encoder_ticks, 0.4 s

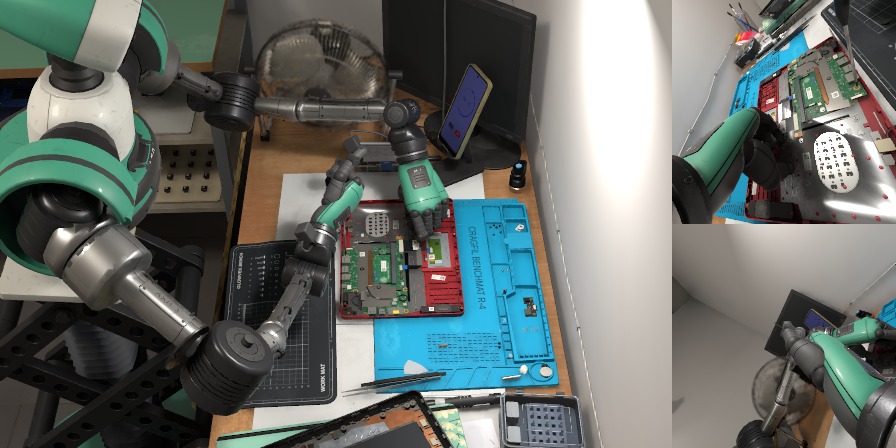R joints 68 38 -103 105 67 43 86, 395 105 215, -30 89 34, 95 27 12, 0, tips 54 100 77, 23 47 56, 5 44 53, -13 42 46, -29 40 44. L joints 41 23 -29 79 65 -76 -54, 547 111 9, 1 -1 -100, -26 96 -2, 1, tips 18 -35 107, 18 -59 107, 6 -43 74, -10 -40 66, -22 -39 60. Torso joints 223. Base. Camera 439 -1183 1246, -2 73 -68, 100 -3 -6
2821,2478,880,3247,2813,2533,3022,0,54,100,77,23,47,56,5,44,53,-13,42,46,-29,40,44,2519,2315,1716,2949,2782,1182,1428,1,18,-35,107,18,-59,107,6,-43,74,-10,-40,66,-22,-39,60,223,0,0,2048

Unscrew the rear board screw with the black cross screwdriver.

2951,2425,763,3133,2609,2655,3345,0,55,100,77,23,49,55,5,47,52,-13,44,46,-29,41,43,2520,2312,1711,2940,2778,1182,1427,1,18,-35,106,17,-61,109,6,-43,74,-10,-40,66,-21,-39,60,223,0,0,2048
